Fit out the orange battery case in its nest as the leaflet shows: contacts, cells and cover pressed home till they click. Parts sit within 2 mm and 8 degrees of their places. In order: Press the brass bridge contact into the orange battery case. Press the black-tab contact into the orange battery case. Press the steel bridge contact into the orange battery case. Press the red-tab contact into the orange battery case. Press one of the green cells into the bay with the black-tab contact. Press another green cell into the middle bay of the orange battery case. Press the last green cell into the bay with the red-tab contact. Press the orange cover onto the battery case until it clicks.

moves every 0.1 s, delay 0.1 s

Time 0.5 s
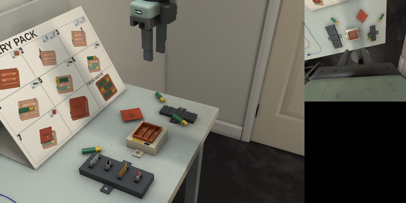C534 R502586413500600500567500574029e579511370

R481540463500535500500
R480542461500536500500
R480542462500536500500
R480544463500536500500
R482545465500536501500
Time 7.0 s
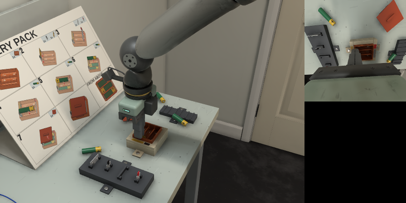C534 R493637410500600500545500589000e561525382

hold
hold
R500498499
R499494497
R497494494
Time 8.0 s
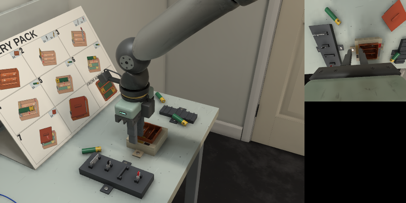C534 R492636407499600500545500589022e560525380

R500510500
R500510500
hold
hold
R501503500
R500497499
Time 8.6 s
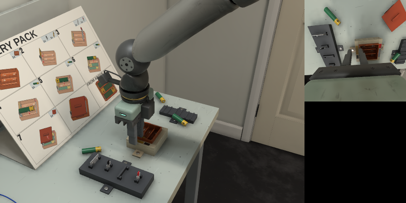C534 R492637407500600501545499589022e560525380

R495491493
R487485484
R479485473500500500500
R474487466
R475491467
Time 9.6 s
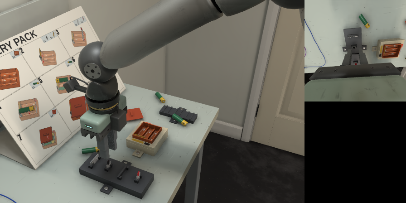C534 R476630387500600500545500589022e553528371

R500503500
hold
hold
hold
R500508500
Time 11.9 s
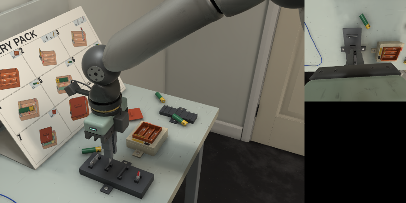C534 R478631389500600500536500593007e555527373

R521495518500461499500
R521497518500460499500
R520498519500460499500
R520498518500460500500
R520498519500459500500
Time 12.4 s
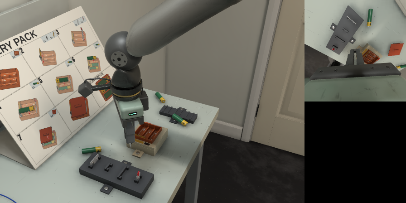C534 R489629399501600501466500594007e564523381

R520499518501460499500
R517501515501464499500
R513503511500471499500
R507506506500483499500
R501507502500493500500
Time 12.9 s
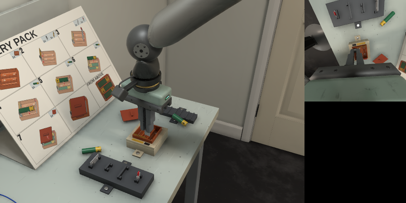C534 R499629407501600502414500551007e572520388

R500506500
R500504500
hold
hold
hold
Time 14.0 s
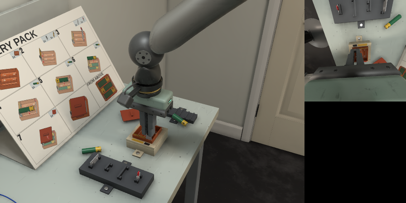C534 R500633407501600502411500545007e571521389

R500506500
R500506500
R500504500
hold
hold
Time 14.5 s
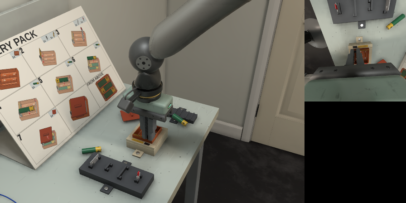C534 R500636407501600502411500546007e570523390

R500504500
R500507500
R500509500
R500510500
hold
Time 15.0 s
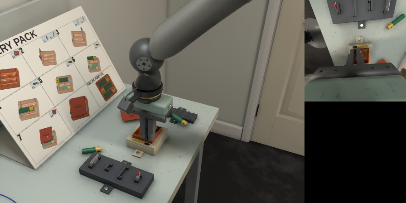C534 R500636407501600502411499546007e569523390

hold
R500506500
R500502500
R500501500
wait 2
R500501500500499500515
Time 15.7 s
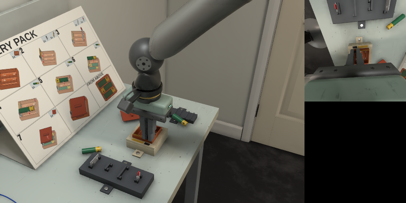C534 R499636407501600502411500546007e570523390

hold
hold
hold
R500497500
R499491499
R491488495500500500496
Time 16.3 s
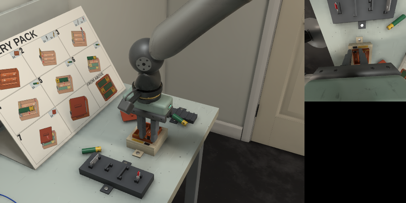C534 R499635407501600502411500545022e570522390

R478488489
R464492482499500500500
R453494476
R450498475
R454500477499500500500
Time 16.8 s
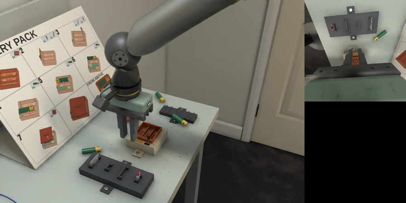C534 R485630400501600501411500545018e562527388

R464502482499500501500
R475505487
R486507493
R494507498
R499504500
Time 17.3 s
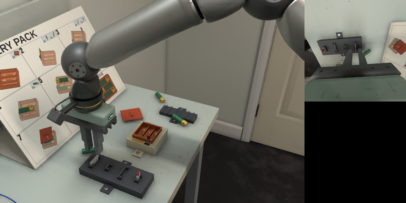C534 R467632391500600500411500545018e549538385

R500502500
hold
hold
hold
R500507500
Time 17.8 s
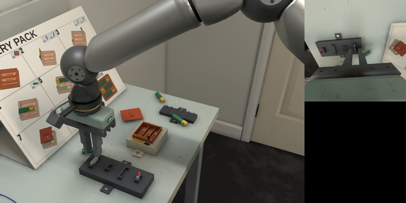C534 R467633391500600500411500545018e549538385

R500514499
R500513499
R501508500
R500504500
R500502500
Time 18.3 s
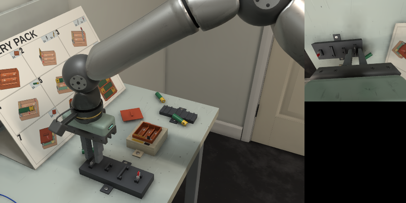C534 R467638391500600500411500545018e548540385

hold
R500500500
R500500500500501500482
hold
hold
hold
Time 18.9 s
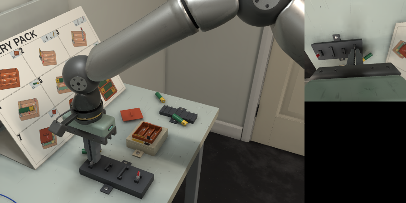C534 R467639391500600500411500546000e548540385

hold
hold
R500494500
R501488501
R507486505500505500500
R514488512499513500500
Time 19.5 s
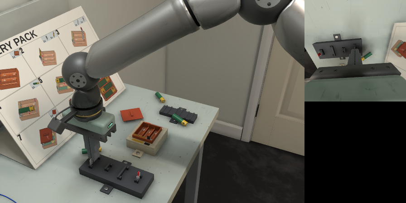C534 R467635391500600500411500546000e550537385

R524490521500524500500
R533492527500534500500
R537494530500539500500
R538496531500540500500
R537497531500540499500
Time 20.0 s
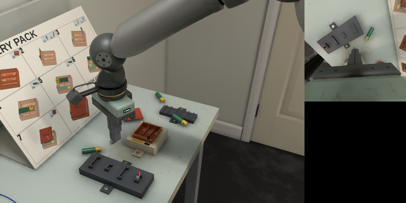C534 R481631403499600500444500583000e559528385

R537497531500541499500
R533499527500541500500
R528500523500540500500
R520502517500535500500
R514503511500529499500
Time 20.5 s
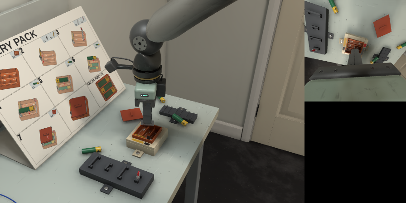C534 R500630418500600500518500598000e568521384

R507505506500517499500
R502507502500507500500
R500506500
R500503499
hold
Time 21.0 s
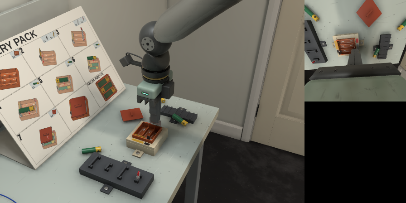C534 R504633421500600500546500589000e568521384

hold
hold
R499502500
R499504500
R500504500
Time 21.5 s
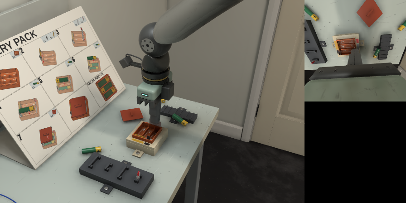C534 R504634421500600500545500589000e567522384

R501503500
R501504500
R501505500
R500506500
R500506500
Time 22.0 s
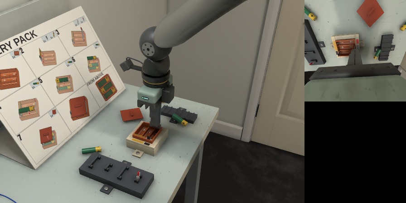C534 R504636421500600500545500589000e567522385

hold
hold
hold
R500500500500500500522
hold
hold
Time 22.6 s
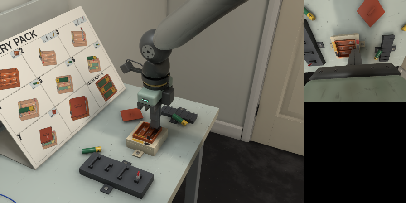C534 R504637421500600500545500589000e566523385

hold
R499498499
R498494497
R497494494
R495498492
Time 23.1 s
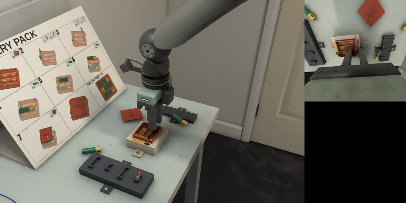C534 R504636420500600500545500589022e566522384

R496503493
R498507496
R500509499
R500509500
R500510499
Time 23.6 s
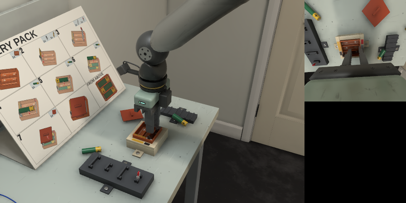C534 R502637418500600500545500589022e565522383

hold
R500510499
hold
hold
R500503499
R499497498
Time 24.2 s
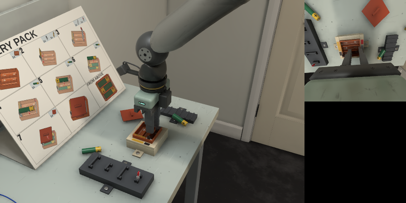C534 R502637418500600501545499589022e565523383

R498490490
R496484479
R492486462
R490489453
R489492447
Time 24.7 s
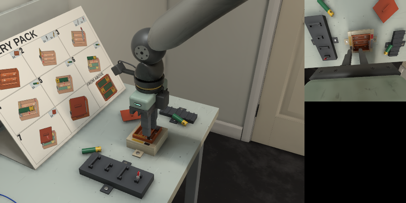C534 R500631406500600500545500589022e567520378

R489494447
R491497453
R493500462
R495503473
R496505482
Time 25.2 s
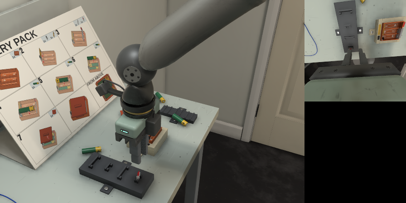C534 R494629380500600500545500589022e566517366

R498505491
R499505497
hold
R500501501
hold
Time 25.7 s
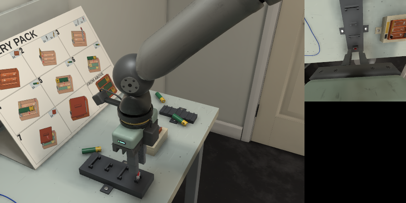C534 R493631378500600500545500589022e565518366

hold
R500508500
R500515501
R500514501
R500508500
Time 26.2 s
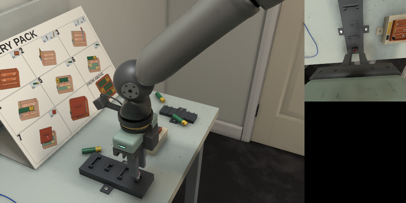C534 R493636378500600500545500589022e562520366

R500504500
R500502500
hold
R500500500500500500478
hold
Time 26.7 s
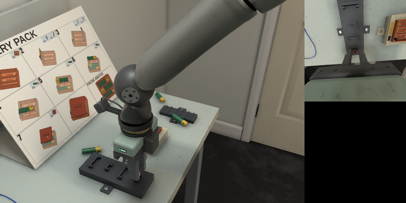C534 R493637378500600500545500589014e562520366

hold
hold
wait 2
R500494500
R500487501500501500500
R501483507500506500500
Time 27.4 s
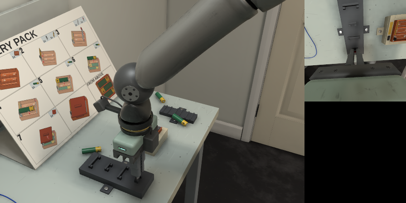C534 R493635378500600500545500589007e562520366

R501483515500513500500
R502486528499524500500
R503490540499534500500
R504495547499539500500
R504498548500540500500
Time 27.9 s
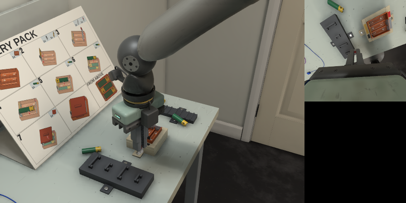C534 R495628395500600499583501556007e565518369

R504499548500540500500
R504500548499541500500
R504502544499541500500
R504503537499539500500
R502503526500534500500
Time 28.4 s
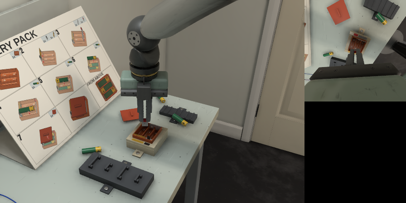C534 R498628419499600498598501482007e561523375

R501504518500528499500
R500506508500517499500
R501507503500507500500
R500505500
R500504500
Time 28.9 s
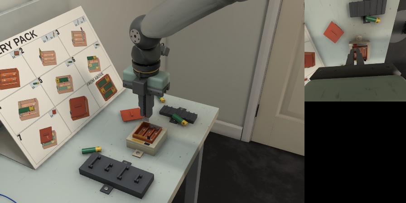C534 R498631424499600498589500455007e558525376

R500502500500500500500
hold
hold
R500502500
R500504500
R499504500
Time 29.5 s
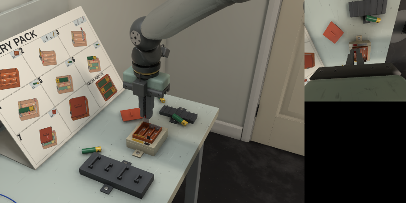C534 R498632424499600498589500455007e558525376

hold
R500503500
R500506500
R500507500
R500507500
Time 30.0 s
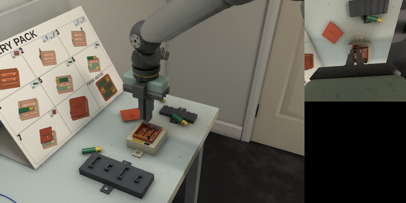C534 R498634424499600498589500455007e557527377

hold
hold
hold
R500504500
R500507500
R500509500
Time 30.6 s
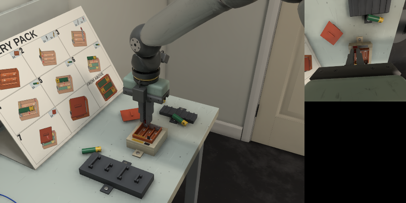C534 R498636424499600498589500455007e556527377

R501511500
hold
R500510500
R500506500
R500502500
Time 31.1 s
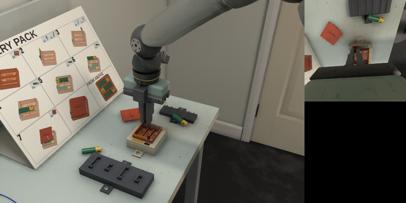C534 R498636424498600498589500455007e556527377

R500501500
hold
hold
R500501500500500500517
hold
hold
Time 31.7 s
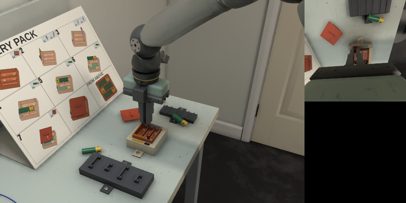C534 R498636424499600498589500455008e556527377

hold
R500497500
R500492500
R493489496500504500500
R482490491500512500500
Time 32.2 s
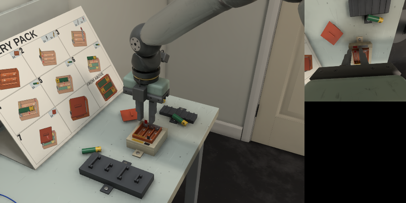C534 R498634424499600498589500454024e557526376

R469494484500519499500
R458498479500524499500
R450502475501528499500
R449504474501529499500
R454507476501529500500
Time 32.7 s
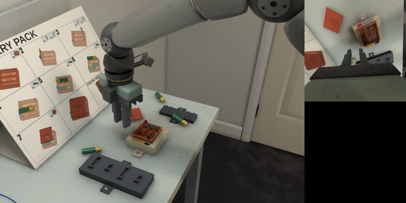C534 R480632415500600499567499425024e547534370

R462510481501529500500
R473512486500526500500
R484514492500520500500
R492513496500513501500
R497509499
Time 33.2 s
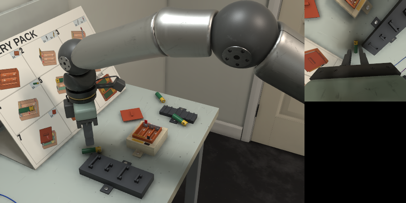C534 R461637406500600500523500403024e535549364

R500505500500501500500
hold
hold
hold
R500507500500501500500
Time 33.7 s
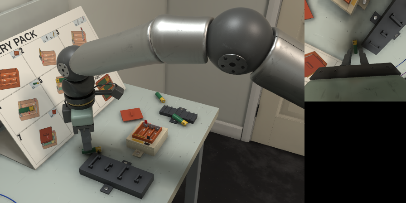C534 R460640406500600500518500402024e534551364

R499513500
R499513500500501500500
R500508500
R500504500
hold
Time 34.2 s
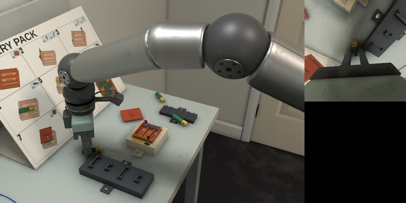C534 R460645406500600500517500401024e533553364

hold
R500500500501500500476
hold
R500500500500500500500
hold
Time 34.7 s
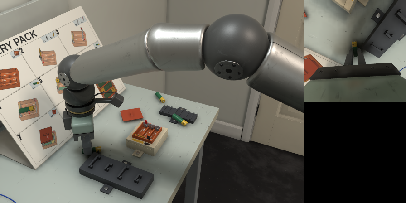C534 R460645406500600501517501401013e533553364

hold
hold
R501493500
R502485500500498500500
R505477501500493500500
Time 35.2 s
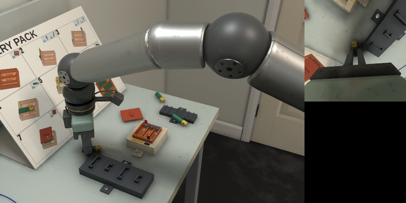C534 R461642406500600500518500402013e534551364

R510474502500487500500
R518475503500482500500
R525479504500479500500
R532485505500478500500
R540490506500478499500
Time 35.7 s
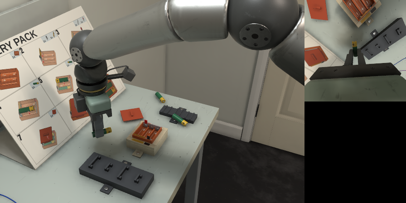C534 R472630407499600500550501413013e544537364

R547495507500478499500
R551499508499478500500
R548502508499478500500
R539503506500478499500
R527505504501481499500
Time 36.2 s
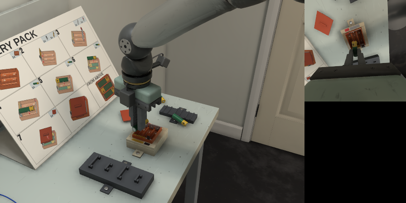C534 R497630411499600500581500441013e559522367

R518507503500485500500
R509508501500491500500
R503507501500496500500
R500506500
R499504500
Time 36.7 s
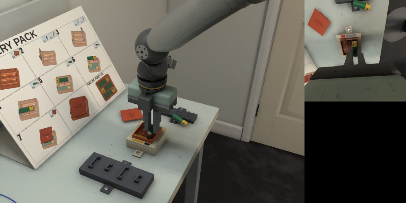C534 R502633412500600500589500455013e561521368

hold
R500500500
hold
R500500500
R500501500
R500504500
R500507500
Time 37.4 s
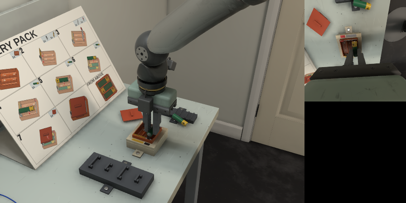C534 R502635412499600500589500455013e560522369

R500507500
R500505500500500499511
hold
hold
hold
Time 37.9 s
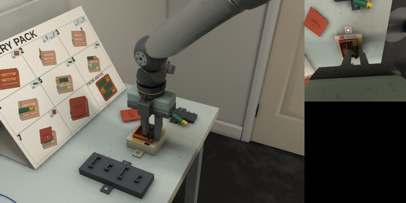C534 R502637412500600500589500455024e559523369

hold
R498497502
R496495504
R494498506
R492502507
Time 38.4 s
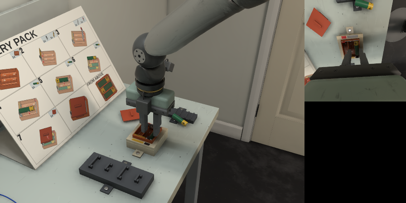C534 R501636413500600500589500455024e559523369

R494506505
R498509502
R500508500
R500510500
R500511500
